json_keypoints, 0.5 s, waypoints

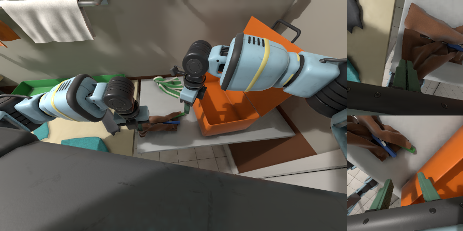R 483 -7 919, 1 -1 -100, 95 -30 1, 50. L 373 190 866, 0 0 -100, 29 -96 0, 2. Base. Head 9 57. Camera 179 11 1307, 53 9 -84, 16 -99 0
{"right": {"points": [482.2, -5.9, 1039.3, 450.0, 3.3, 918.9, 516.7, -17.4, 919.8]}, "left": {"points": [372.4, 189.7, 985.8, 376.1, 179.0, 865.8, 369.7, 200.0, 865.7]}, "base": [0.0, 0.0, 0.000], "head": [0.162, 0.999]}

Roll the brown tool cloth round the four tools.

{"right": {"points": [482.3, -5.9, 1039.4, 450.2, 3.3, 919.0, 516.9, -17.4, 919.9]}, "left": {"points": [337.6, 181.9, 957.5, 340.9, 171.5, 837.5, 334.8, 191.7, 837.4]}, "head": [0.161, 0.999]}
